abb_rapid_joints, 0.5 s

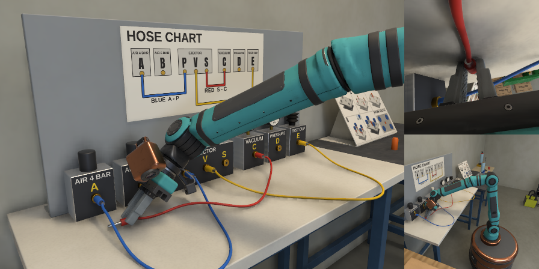R joints -20 7 108 51 56 -93, 673 374 16, 5 70 -71, -100 7 0, 15. Camera 51 640 350, 77 -59 -22, -61 -79 -2
MoveAbsJ [-19.8,7.5,108.1,51.4,55.7,-93.2], vmax, fine, tool0;
g_MoveTo 14.6;

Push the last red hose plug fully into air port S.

MoveAbsJ [-17.9,3.8,108.8,50.2,54.7,-87.9], vmax, fine, tool0;
g_MoveTo 0.2;
